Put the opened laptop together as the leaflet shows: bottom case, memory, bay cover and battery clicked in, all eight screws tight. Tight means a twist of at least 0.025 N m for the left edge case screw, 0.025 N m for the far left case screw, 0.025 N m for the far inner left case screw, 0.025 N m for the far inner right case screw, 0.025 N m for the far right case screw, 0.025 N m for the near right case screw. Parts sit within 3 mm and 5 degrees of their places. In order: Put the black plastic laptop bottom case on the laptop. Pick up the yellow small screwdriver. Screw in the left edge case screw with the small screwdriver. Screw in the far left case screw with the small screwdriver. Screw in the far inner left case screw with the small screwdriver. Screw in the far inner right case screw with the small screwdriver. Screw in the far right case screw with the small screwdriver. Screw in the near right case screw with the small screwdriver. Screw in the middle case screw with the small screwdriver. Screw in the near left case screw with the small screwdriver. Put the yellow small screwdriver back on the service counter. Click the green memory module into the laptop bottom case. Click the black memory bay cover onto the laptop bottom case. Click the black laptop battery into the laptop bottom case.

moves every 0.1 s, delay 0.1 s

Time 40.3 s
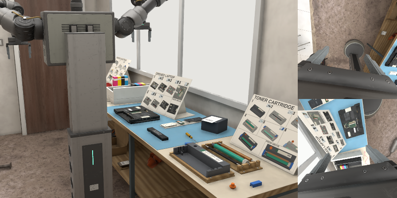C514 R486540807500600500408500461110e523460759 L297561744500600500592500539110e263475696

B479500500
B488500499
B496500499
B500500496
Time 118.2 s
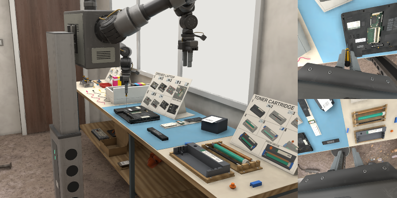C514 R546560650500600500548500412030e541470592 L457632815500600500518500402014e407527819

L500499499500439500500
L500500500500439500500
L500500500500439500500e498506499
R500500500 L500500499500438500500
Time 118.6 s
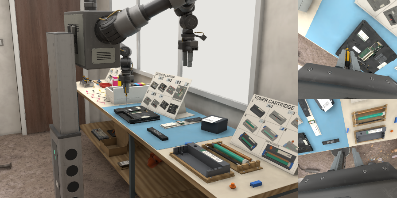C514 R546560650500600500548500412030e541470592 L457632815500600500586500448014e405529819

L501500500500439500500
L501501500500439500500e499506499
L501500500500440500500
L501500499500439500500
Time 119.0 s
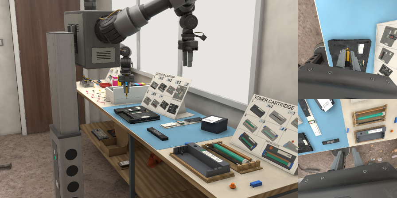C514 R546560650500600500548500412030e541470592 L457632815500600500595500531014e404532818

L500500501499439500500
L499500501499438500500e499505499
L500500500500439500500
L500500500500440500500
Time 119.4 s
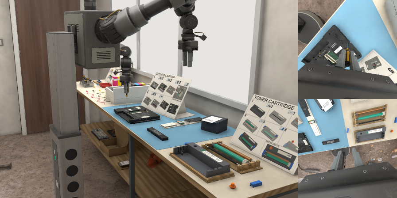C514 R546560650500600500548500412030e541470592 L457632815500600500538500592014e403534818

L500501500500439500500
L500501500500443500500e499505499
L500502500500463500500
L500504500500489500500
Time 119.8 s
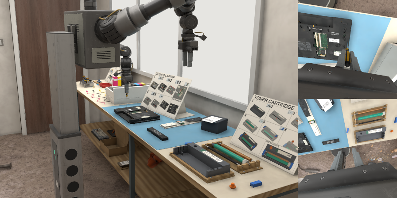C514 R546560650500600500548500412030e541470592 L457632815500600500457500590014e403536817

L500504500500520500500
L500504500500545500500
L500504501499558500500e503495501
L500504501499563500500e504492502
